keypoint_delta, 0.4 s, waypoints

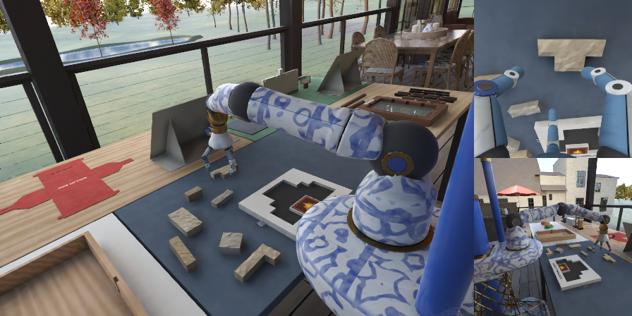R -103 531 971, -2 100 2, 100 1 8, 101, tips 0 -59 147, 50 29 147, -50 29 147. Base. Camera 600, -4 46 89, 100 10 0

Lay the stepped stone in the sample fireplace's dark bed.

R487515499500502496509499495t500500500i500500500m500500500 B500500500
